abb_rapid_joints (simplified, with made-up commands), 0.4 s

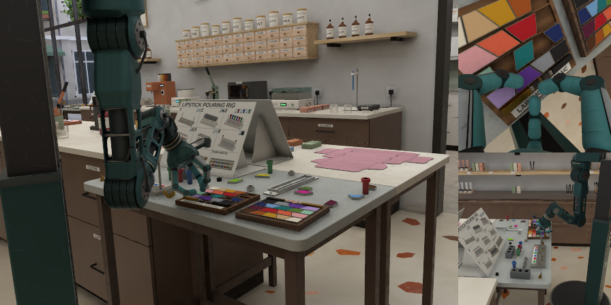R joints -60 -9 138 -24 -98 157, 295 135 43, 32 -44 -84, -51 -83 24, 25, tips 0 -26 139, 13 7 133, -19 11 137. Torso joints 686. Base. Camera -49 -967 362, 36 92 -18, 93 -37 -5
MoveAbsJ [-59.6,-9.4,137.7,-23.7,-97.6,157.3], v10, fine, tool0;
g_MoveTo 24.7;
Set_thumb [0.0,-25.9,139.0];
Set_index [12.6,7.3,132.7];
Set_middle [-18.6,10.8,137.3];
Set_torso [686.4];
Set_base [0.0,0.0,0.0];

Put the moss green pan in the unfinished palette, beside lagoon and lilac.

MoveAbsJ [-37.2,2.5,129.0,-8.9,-96.7,144.3], v300, fine, tool0;
g_MoveTo 41.8;
Set_thumb [0.0,-30.1,137.3];
Set_index [25.4,14.2,135.9];
Set_middle [-25.8,14.4,136.3];
